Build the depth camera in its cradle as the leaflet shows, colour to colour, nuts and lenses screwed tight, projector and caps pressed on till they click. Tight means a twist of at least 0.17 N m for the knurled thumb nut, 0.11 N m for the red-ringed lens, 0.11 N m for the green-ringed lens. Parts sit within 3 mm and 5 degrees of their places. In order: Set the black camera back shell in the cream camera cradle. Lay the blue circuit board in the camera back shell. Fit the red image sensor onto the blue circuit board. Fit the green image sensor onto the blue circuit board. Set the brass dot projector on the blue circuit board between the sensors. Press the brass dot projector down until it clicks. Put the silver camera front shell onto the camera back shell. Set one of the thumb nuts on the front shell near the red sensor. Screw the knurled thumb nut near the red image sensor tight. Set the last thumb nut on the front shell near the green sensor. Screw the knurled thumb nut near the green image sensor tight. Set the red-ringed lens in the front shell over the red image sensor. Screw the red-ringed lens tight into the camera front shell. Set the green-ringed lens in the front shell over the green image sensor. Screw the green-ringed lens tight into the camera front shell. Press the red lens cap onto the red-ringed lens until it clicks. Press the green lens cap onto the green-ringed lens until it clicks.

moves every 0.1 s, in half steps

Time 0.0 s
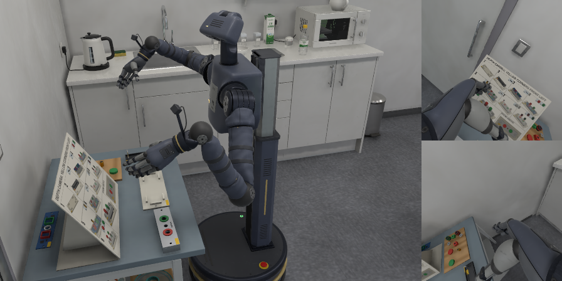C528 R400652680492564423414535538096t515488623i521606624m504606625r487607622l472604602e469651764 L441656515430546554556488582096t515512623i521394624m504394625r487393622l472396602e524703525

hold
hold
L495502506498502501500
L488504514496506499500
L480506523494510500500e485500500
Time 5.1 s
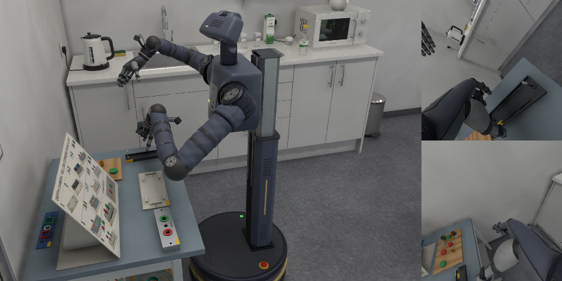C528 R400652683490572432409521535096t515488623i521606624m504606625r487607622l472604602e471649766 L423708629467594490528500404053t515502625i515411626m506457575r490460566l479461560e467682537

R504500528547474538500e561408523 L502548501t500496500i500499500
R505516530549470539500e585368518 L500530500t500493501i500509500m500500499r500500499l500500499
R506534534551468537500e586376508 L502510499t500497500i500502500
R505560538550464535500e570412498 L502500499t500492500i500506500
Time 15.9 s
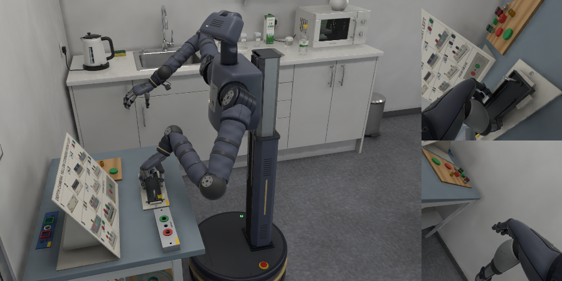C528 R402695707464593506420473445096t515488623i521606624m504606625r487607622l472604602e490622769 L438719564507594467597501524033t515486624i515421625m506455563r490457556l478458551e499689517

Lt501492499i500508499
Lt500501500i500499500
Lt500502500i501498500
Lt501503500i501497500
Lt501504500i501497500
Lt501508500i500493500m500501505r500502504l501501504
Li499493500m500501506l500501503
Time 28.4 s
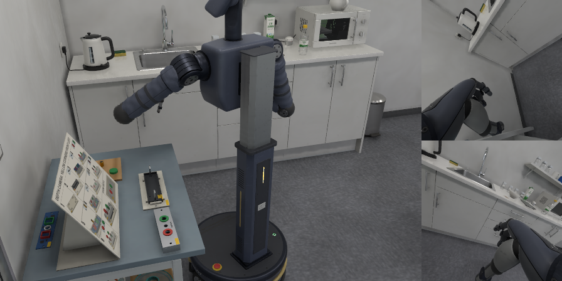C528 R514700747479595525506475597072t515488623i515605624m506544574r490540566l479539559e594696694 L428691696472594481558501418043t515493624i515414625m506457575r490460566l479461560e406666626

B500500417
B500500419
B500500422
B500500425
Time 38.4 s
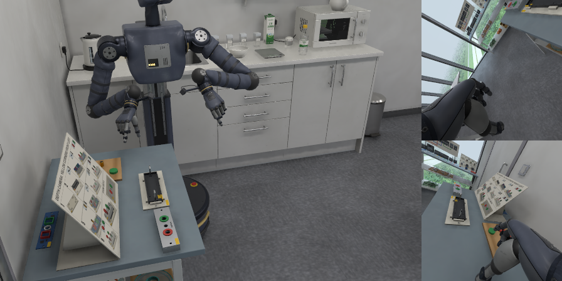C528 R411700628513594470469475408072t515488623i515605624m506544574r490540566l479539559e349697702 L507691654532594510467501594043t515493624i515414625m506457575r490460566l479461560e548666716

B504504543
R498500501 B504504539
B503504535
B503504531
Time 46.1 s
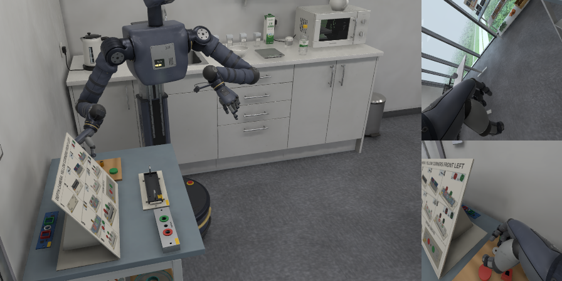C528 R367703584527581449416494446022t515521624i516573625m506544574r490540566l479539559e339688692 L522691668530594516449501586043t515493624i515414625m506457575r490460566l479461560e551667737

R425510445498524488500e506502473
R433512443497520490500e506502465
R443516442498514494500e503500461
R451520442499510496500e502496460
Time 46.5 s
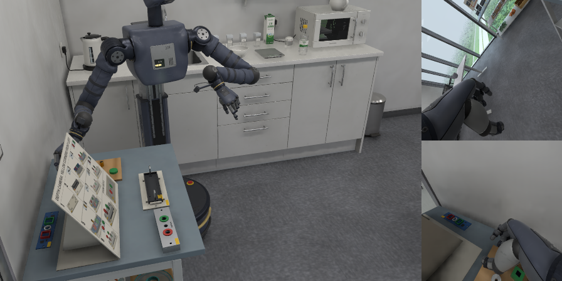C528 R353706571526579444410500457025t515519624i515574625m506543574r490540566l479539560e340688685 L522691668530594516449501586043t515493624i515414625m506457575r490460566l479461560e551667737

R459524441
R464526444
R472522450
R480516460
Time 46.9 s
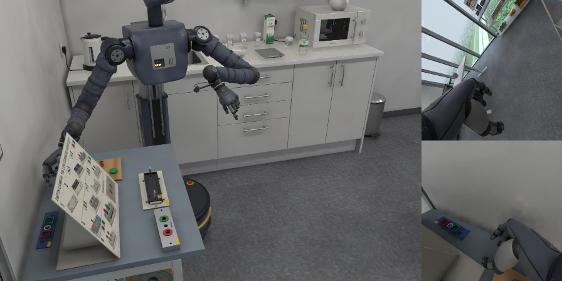C528 R346711560526579444409500459025t515519624i515574625m506543574r490540566l479539560e341686677 L522691668530594516449501586043t515493624i515414625m506457575r490460566l479461560e551666737

R487508479
hold
hold
hold
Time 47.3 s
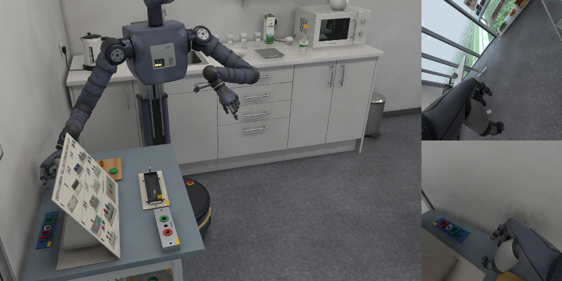C528 R345712558525579444409500459025t515519624i515574625m506543574r490540566l479539560e341686674 L522691668530594516449501586043t515493624i515414625m506457575r490460566l479461560e551666737

R501510483
R502518466
R502522458
R502522458e511494461
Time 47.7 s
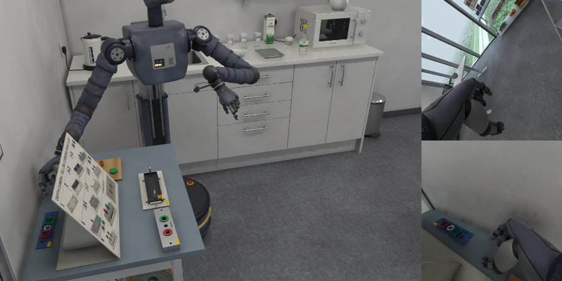C528 R345716551525579444409500459025t515519624i515574625m506543574r490540566l479539560e344686669 L522691668530594516449501586043t515493624i515414625m506457575r490460566l479461560e551666737

R503518455
R505512453500500500500
R510506451
R512502448
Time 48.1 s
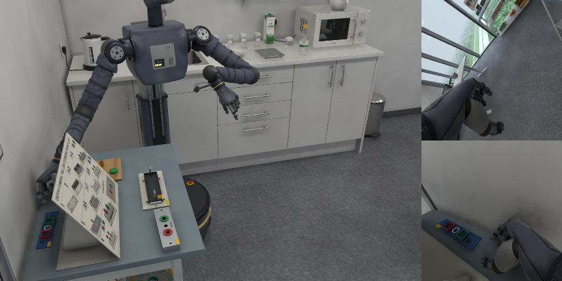C528 R347718540526579444409500458025t515519624i515574625m506543574r490540566l479539560e348684660 L522691668530594516449501586043t515493624i515414625m506457575r490460566l479461560e551666737

R512500448
R512500448
R514500448
R512500450
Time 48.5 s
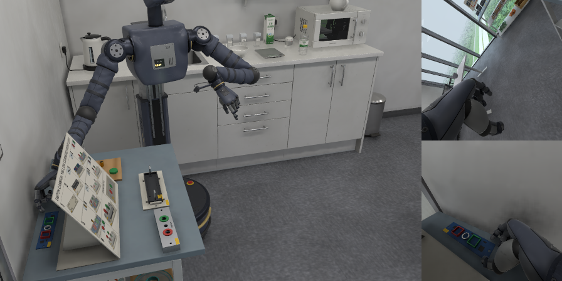C528 R349718529526579444409500458025t515519624i515574625m506543574r490540566l479539560e354681649 L522691668530594516449501586043t515493624i515414625m506457575r490460566l479461560e551666737

R511500455
R509500462
R506498477
hold
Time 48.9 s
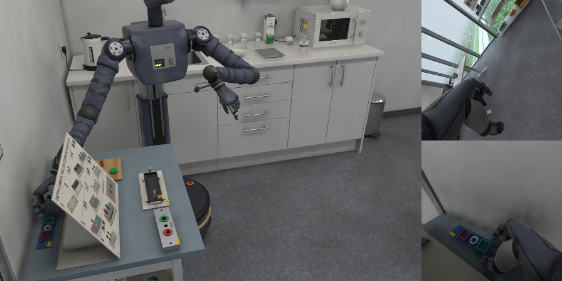C528 R351718522526579444409500458025t515519624i515574625m506543574r490540566l479539560e359677641 L522691668530594516449501586043t515493624i515414625m506457575r490460566l479461560e551666737

hold
hold
hold
R502506485
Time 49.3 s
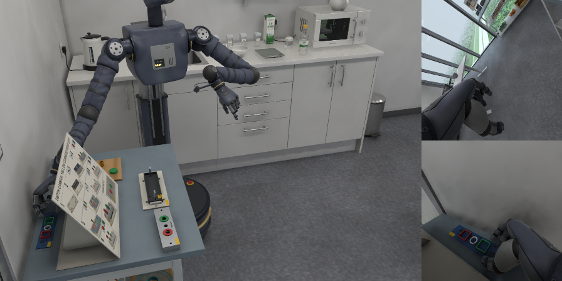C528 R351718522525579444409500459025t515519624i515574625m506543574r490540566l479539560e360677641 L522691668530594516449501586043t515493624i515414625m506457575r490460566l479461560e551666737

R504512472
R506514471
R504516480
R503510489
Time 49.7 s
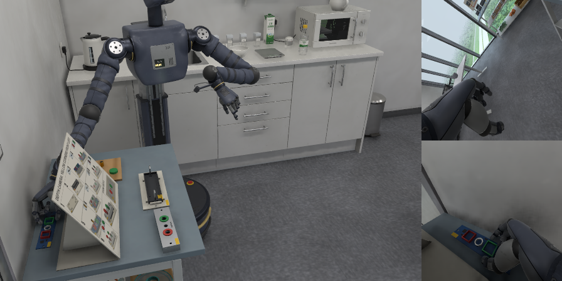C528 R352722517526579444409500458025t515519624i515574625m506543574r490540566l479539560e364673635 L522691668530594516449501586043t515493624i515414625m506457575r490460566l479461560e551666737

hold
hold
hold
Rt500506500i500495500
hold
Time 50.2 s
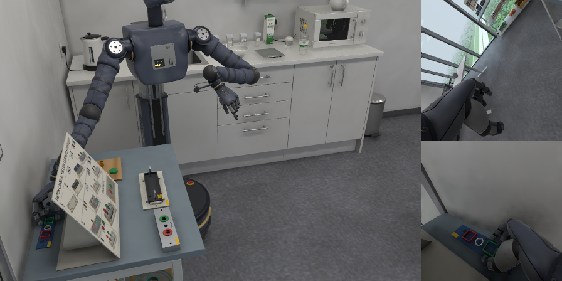C528 R352722516525579444409500458022t515521624i515573626m506543574r490540566l479539560e365672634 L522691668530594516449501586043t515493624i515414625m506457575r490460566l479461560e551666737

Ri500495500
Rt500504500i500495500
Rt499504500i499500500
Rt500503499i500495499
Rt501513497i502486496m500500498r500500498l500500498
Rt501521493i503476492m500500497r500500497
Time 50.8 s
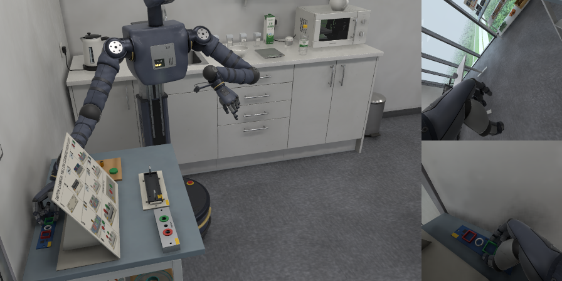C528 R352721517525579444409500459017t516525624i515570626m506543574r490540566l479539559e365672634 L522691668530594516449501586043t515493624i515414625m506457575r490460566l479461560e551666737

Rt502525492i504473491m500500497l501500497
Rt501518495i502481495m500500497r500500497l501501497
Rt501516496i502483496m500500497r500500497
Rt501518495i502481495m500500497l500500498
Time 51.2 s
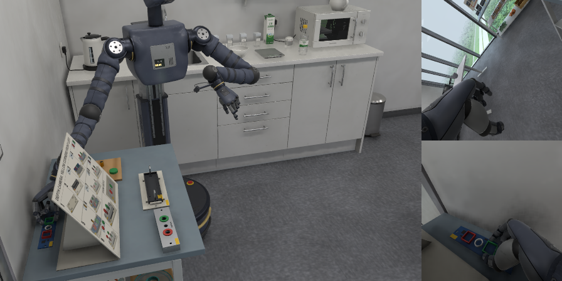C528 R352721517525579444409500459017t515525624i515570626m506544570r490540562l479540556e365672634 L522691668530594516449501586043t515493624i515414625m506457575r490460566l479461560e551666737

Rt501515496i502484496m500500497r500500497l500500498
R499496502t500511497i501488497m500500497l500500498
R498486507m500500497r500501497l500501498
R495480518m500500497l500501498
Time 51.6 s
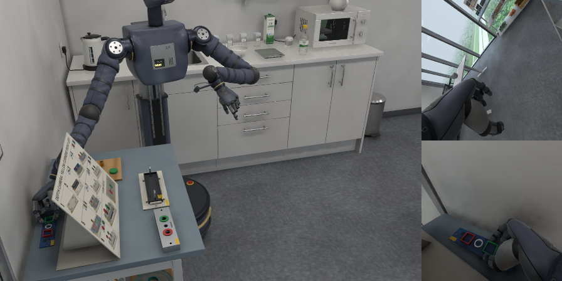C528 R352720518525579444409500459017t515525624i515570626m506544566r490540558l478540553e364673635 L522691668530594516449501586043t515493624i515414625m506457575r490460566l479461560e551666737

R490484536m500500497r500501498l500501498e462524541
R488492552
R486496557t502512497i502487496m500501499r500501499l500501499
R486498558t502515497i502484496
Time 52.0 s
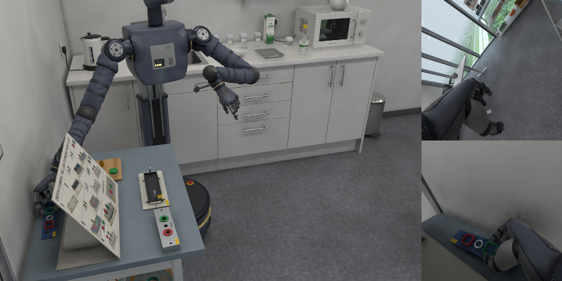C528 R349718529525579444409500459017t515524624i515569625m506544563r490541557l478542551e356679645 L522691668530594516449501586043t515493624i515414625m506457575r490460566l479461560e551666737

R486498558t502518496i503482495r500501499
R488498556t502521494i503479494r500501499
R486498557t502523493i503477493
R488496556t503525492i503475491
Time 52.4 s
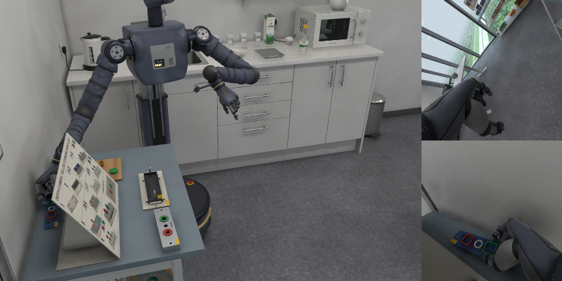C528 R346718541525579444409500459017t515525624i516569626m506545563r490542556l478542551e349684657 L522691668530594516449501586043t515493624i515414625m506457575r490460566l479461560e551666737

R488490558t502523493i502477492m500501499e466506552
R491482555t502525492i503475491
R495474552
R499472544
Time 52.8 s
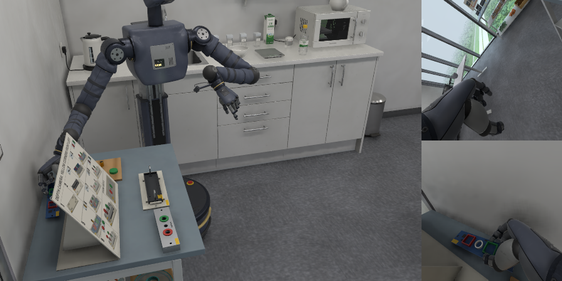C528 R344713553525579444409500459018t515525624i515569625m506545562r490542556l478542551e342685668 L522691668530594516449501586043t515493624i515414625m506457575r490460566l479461560e551666737

R499472538
R500480527
R500492513t502518495i503482495r499501500
Rt502516496i503484496
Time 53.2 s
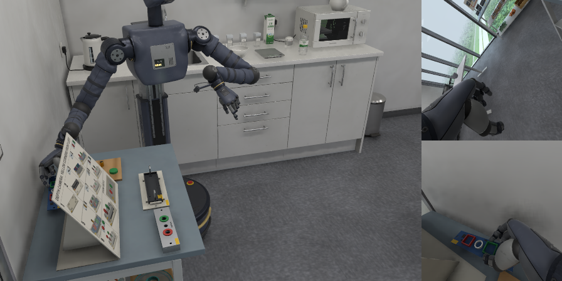C528 R344710557525579444409500459018t515525624i515569626m506545562r490543556l478542551e340685673 L522691668530594516449501586043t515493624i515414625m506457575r490460566l479461560e551666737

R500500500t501511497i501488497
R500498500i501488497
R497492511
R495484531
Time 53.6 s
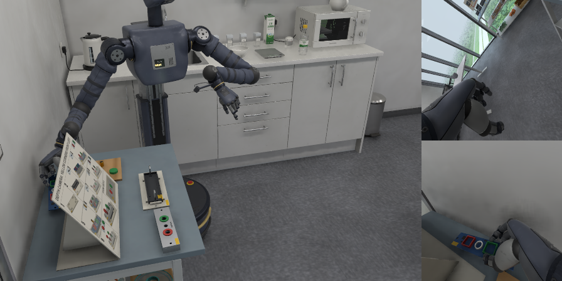C528 R344709559525579444409500459018t515525624i515569626m506545562r489543556l478542551e340685674 L522691668530594516449501586043t515493624i515414625m506457575r490460566l479461560e551666737

R493476552e478494544
R492468569e472492559
R498466578500496500500t501512497i501487497
R513474578500492500500t502515497i502484496
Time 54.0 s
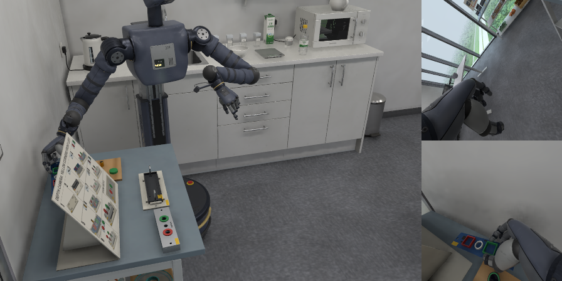C528 R343703574526579444410500457018t515525624i515569626m506545562r489543556l478542551e335684686 L522691668530594516449501586043t515493624i515414625m506457575r490460566l479461560e551667737

R531484574500488500500t502518496i503482495
R544494570500482500500t502520494i503479493e491492567
R552498568500480500500t502522493i503477492e490488566
R556500567501480498500t502525492i503475491e496486562
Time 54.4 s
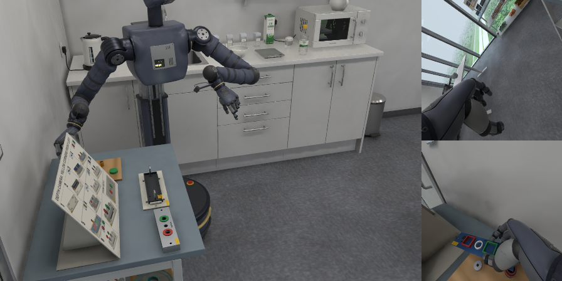C528 R353701589533579448416500446017t515525624i515569626m506545562r489543556l478542551e333682701 L522691668530594516449501586043t515493624i515414625m506457575r490460566l479461560e551667737

R557500564501478498500t502521494i503478493e497486559
R558500562500476500500t502519495i503480494e496484557
R563502558500476500500t501511497i502488497r500500499e496482549
R569502550500474500500e493482538
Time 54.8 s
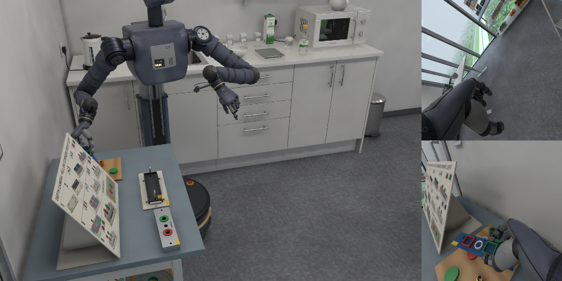C528 R367702602541579455426500433017t515525624i515569626m506545562r489543556l478542551e332679713 L522691668530594516449501586043t515493624i515414625m506457575r490460566l479461560e551666737

R575504542500470500500e490484522
R581504532500466500500
R583504527499464498500
R585506525501464498500t501515497i502485496
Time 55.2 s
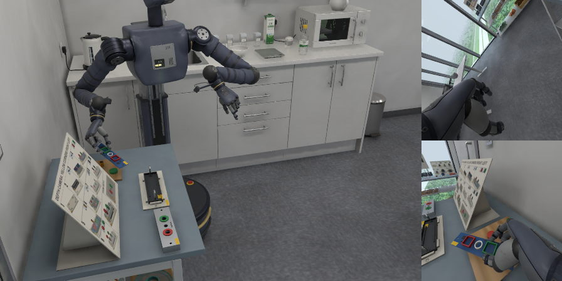C528 R384703610551579466445500416017t515525624i515569626m506545562r490543556l478542551e330677715 L522691668530594516449501586043t515493624i515414625m506457575r490460566l479461560e551667737

R586506522502466499500t501517496i502482495e485496471
R586504522500466500500t501520494i502480493e487498462
R586504522500464500500t502522493i503477492e488500460
R586504522500464500500t502525492i504475491e492504454
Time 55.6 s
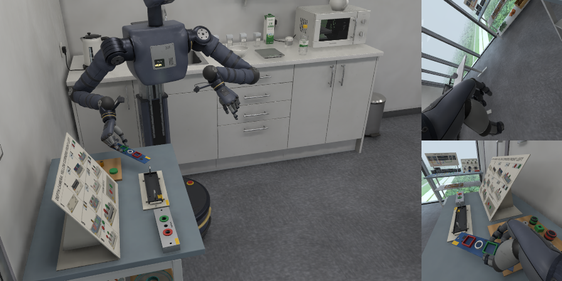C528 R401704615557579479465500406017t515525624i515569625m506545562r490543556l478542551e328677708 L522691668530594516449501586043t515493624i515414625m506457575r490460566l479461560e551667737

R582510521499468498500e499508454
R570522519499472498500e503510461
R550534514500478500500e508510477
R525546507500488500500
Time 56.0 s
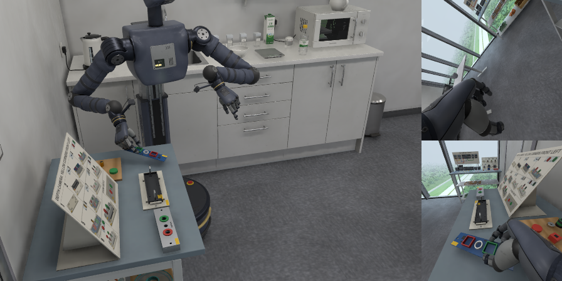C528 R416708619561579491485500401017t515525624i515569626m506545562r490543556l478542551e329679700 L522691668530594516449501586043t515493624i515414625m506457575r490460566l479461560e551667737

R509550503
R501542502t502522493i503478493
R498532501t501514496i502485496
R500526500t501511497i501488497
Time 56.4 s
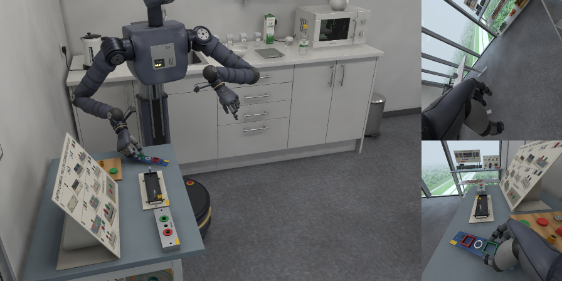C528 R417718619561579492487500401017t515525624i516569626m506545562r490543555l478542551e331681703 L522691668530594516449501586043t515493624i515414625m506457575r490460566l479461560e551667737

R500520500
R500518500
R498514501
R500506500
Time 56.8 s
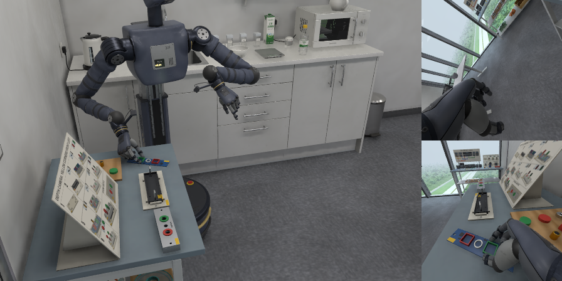C528 R417721619561579492487500401018t515525624i515569625m506545562r490543555l478542551e332682704 L522691668530594516449501586043t515493624i515414625m506457575r490460566l479461560e551667737

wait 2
Rt500509498i501490498m500499501r500500501
Rt500503499i500497499m500499505r500500503l501498503
Rt500496500i500504500m500500508r500498508l501498506
Rt500493500i500507500m500499510r500498505l501498507
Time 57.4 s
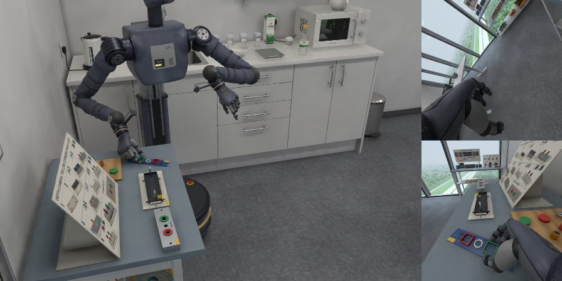C528 R417721619561579492487500401019t515523624i515571625m506545568r490541561l478540555e333682704 L522691668530594516449501586043t515493624i515414625m506457575r490460566l479461560e551667737

Rt500492500i500507500m500498505r500499503
Rt500496500i500504500m500499504r500500502l501499503
Ri500501500l500500502
Rr500500502l500500501
Rr500500502
hold
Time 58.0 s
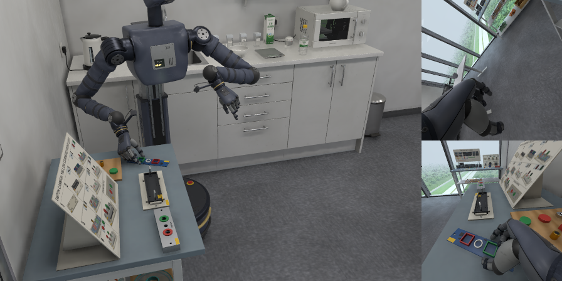C528 R417721619561579492487500401027t515518624i515576625m506543574r490541565l478539560e333682704 L522691668530594516449501586043t515493624i515414625m506457575r490460566l479461560e551667737

hold
R500498500r500499501
R500488500
R500468500
R510454499497494505500
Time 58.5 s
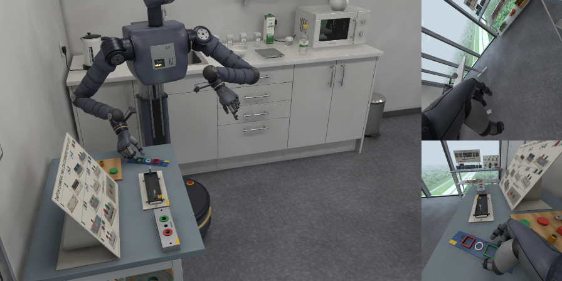C528 R417717619561579492487499401027t515518624i515576625m506543574r490540566l478539560e332681703 L522691668530594516449501586043t515493624i515414625m506457575r490460566l479461560e551667737

R530450497489484512500e492498452
R548454494482476518500e501506435
R560464492478470523500e515514426
R567470492475466526500e527518423
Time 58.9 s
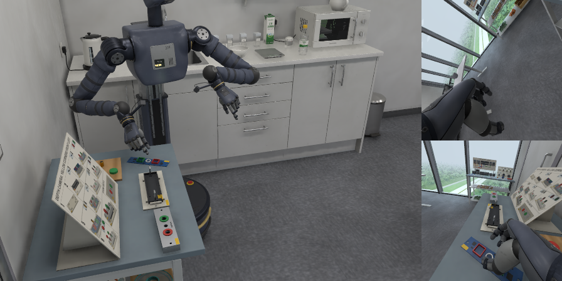C528 R428708618550586491507485401027t515518624i515576625m506543574r490540566l478539560e333683691 L522691668530594516449501586043t515493624i515414625m506457575r490460566l479461560e551667737

R569472492475466526500e533516421
R569472492475466526500
R569472492475464526500
R567474494475464526500
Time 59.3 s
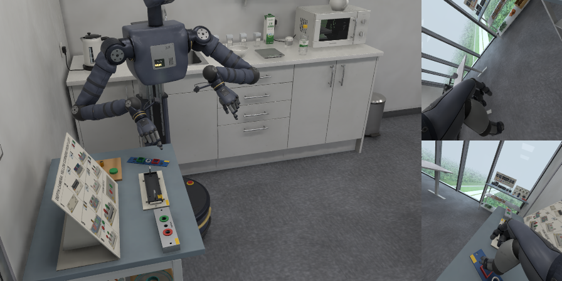C528 R442703616535592484536471411027t515518624i515576625m506543574r490540566l478539560e341686674 L522691668530594516449501586043t515493624i515414625m506457575r490460566l479461560e551666737

R567474494475466526500
R561474496476470524500
R551478495481474520500
R535486498488482514500
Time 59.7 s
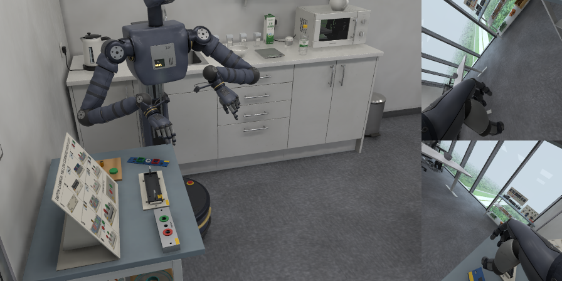C528 R454698615523594475559466427027t515518624i515576625m506543574r490540566l478539560e352687660 L522691668530594516449501586043t515493624i515414625m506457575r490460566l479461560e551666737

R516494499493492506500
hold
hold
hold
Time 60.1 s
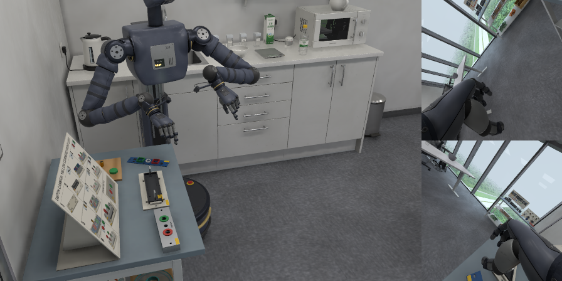C528 R455698615522594474561466428027t515518624i515576625m506543574r490540566l478539560e354687658 L522691668530594516449501586043t515493624i515414625m506457575r490460566l479461560e551666737

B500500504
B500500511
B500500520
B500500529
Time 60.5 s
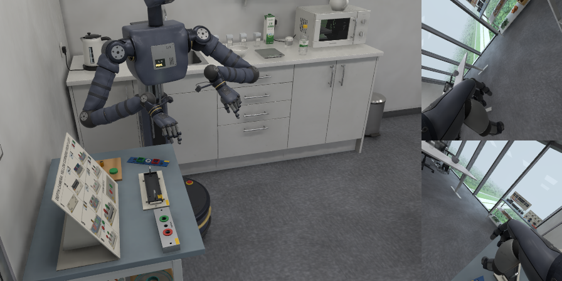C528 R460698616523594475564466431027t515518624i515576625m506543574r490540566l478539560e356687656 L525691672529594517446501584043t515493624i515414625m506457575r490460566l479461560e551666741

B500500537
R502500501500498500500 L501500502 B500500544
B500500550
L501500502 B500500556
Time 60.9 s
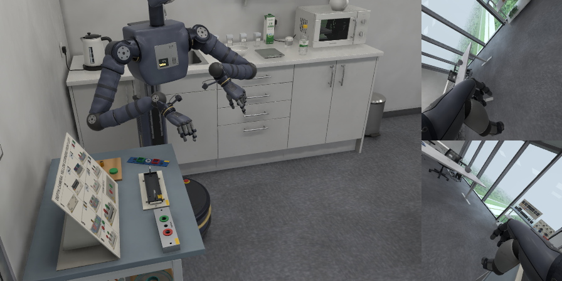C528 R476698622527594479573466441027t515518624i515576625m506543574r490540566l478539560e367687648 L533691686526594521435501576043t515493624i515414625m506457575r490460566l479461560e549666756

B500500562
B500500568
L501500502 B500500573
B500500577
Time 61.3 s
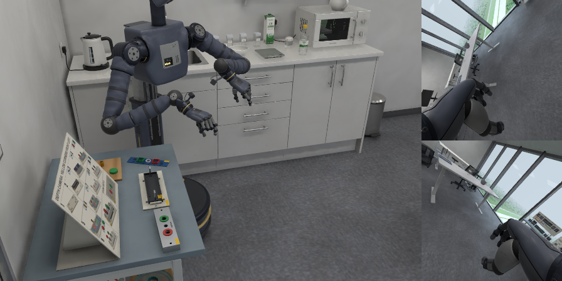C528 R498698634530594485584466457027t515518624i515576625m506543574r490540566l478539560e385687638 L541691710521594526421501561043t515493624i515414625m506457575r490460566l479461560e543666781

B500500580
R501498502 B500500582
B500500583
B500500584
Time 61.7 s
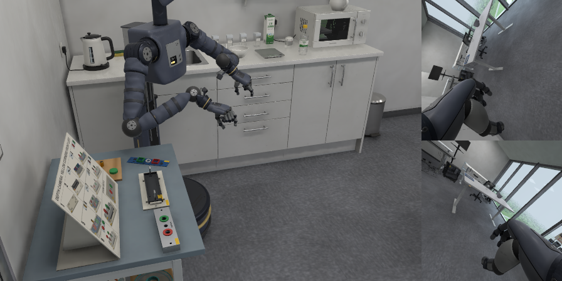C528 R521698655533594493592466479027t515518624i515576625m506543574r490540566l478539560e410687631 L543691738514594530408501540043t515493624i515414625m506457575r490460566l479461560e528666808

R500500500 B500500584
B500500583
B500500581
B500500579
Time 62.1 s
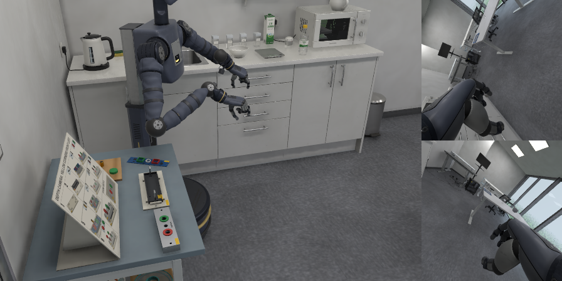C528 R538698681534594501594466502027t515518624i515576625m506543574r490540566l478539560e437687630 L539691767507594533401501516043t515493624i515414625m506457575r490460566l479461560e508666830

B500500576
B500500571
B500500566
R499500498 B500500560
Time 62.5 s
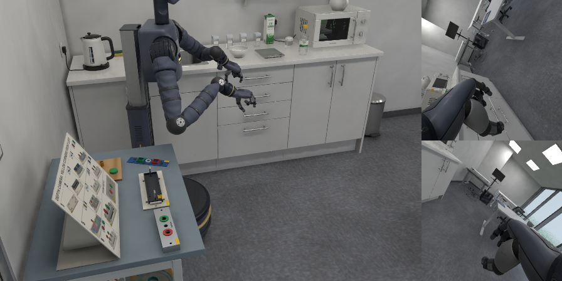C528 R547698705533594508592466521027t515518624i515576625m506543574r490540566l478539560e459687635 L530691790500594534400501495043t515493624i515414625m506457575r490460566l479461560e485666846

B500500554
B500500547
B500500541
R499500498 B500500533
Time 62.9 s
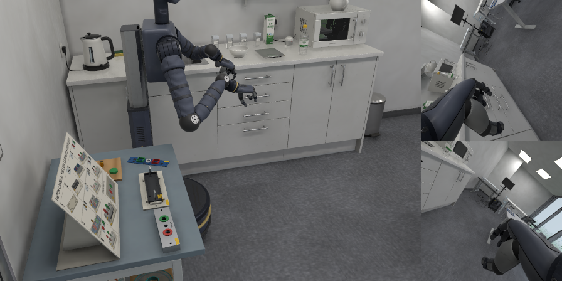C528 R550698722532594513588466534027t515518624i515576625m506543574r490540566l478539560e473687640 L522691803495594533402501482043t515493624i515414625m506457575r490460566l479461560e469666853

L501500498 B500500525
B500500517
R499500496 L501498498 B500500509
B503500500
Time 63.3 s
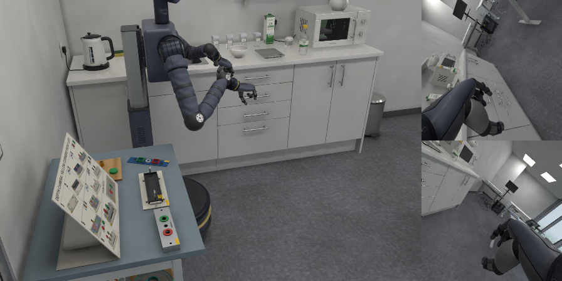C528 R550698727531594514586466537027t515518624i515576625m506543574r490540566l478539560e479687643 L519691807494594533403501477043t515493624i515414625m506457575r490460566l479461560e462666855

B510500493
B519500486
B529499480
B539499473
